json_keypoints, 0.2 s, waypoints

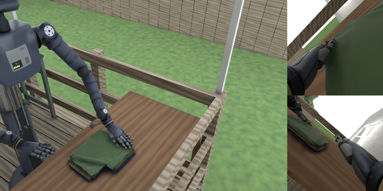R 373 -175 94, 54 13 -83, 81 20 55, 29, tips 55 104 74, 27 143 97, 4 153 102, -17 145 98, -40 122 85. L 603 179 3, 26 -5 -97, -95 18 -26, 27, tips 56 -104 74, 26 -141 99, 4 -150 105, -17 -145 97, -40 -124 84. Base. Camera 1322 -720 1224, -42 69 -59, 85 53 2
{"right": {"points": [308.2, -190.9, 194.1, 352.7, -180.2, 80.5, 392.6, -170.3, 107.8], "thumb": [55.1, 103.7, 74.3], "index": [26.5, 143.3, 97.3], "middle": [4.0, 153.0, 102.0], "ring": [-17.4, 144.8, 97.6], "little": [-39.7, 122.4, 84.9]}, "left": {"points": [572.4, 185.2, 119.3, 580.8, 183.6, -2.7, 625.2, 174.9, 9.5], "thumb": [55.7, -103.6, 74.3], "index": [25.7, -141.0, 99.4], "middle": [3.8, -149.8, 105.4], "ring": [-17.2, -145.3, 97.1], "little": [-40.3, -124.4, 83.6]}, "base": [0.0, 0.0, 0.000]}

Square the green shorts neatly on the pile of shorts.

{"right": {"points": [307.8, -190.6, 194.4, 352.5, -179.9, 80.9, 392.1, -170.0, 108.0], "thumb": [54.7, 103.9, 74.4], "index": [26.7, 143.0, 97.5], "middle": [4.1, 152.5, 102.5], "ring": [-17.4, 144.2, 97.4], "little": [-39.5, 122.2, 85.3]}, "left": {"points": [574.2, 184.9, 133.5, 581.3, 183.4, 11.6, 624.4, 175.2, 22.6], "thumb": [56.2, -103.7, 74.4], "index": [25.7, -140.0, 99.4], "middle": [2.0, -147.3, 108.8], "ring": [-17.2, -144.4, 98.0], "little": [-40.2, -124.8, 83.7]}}
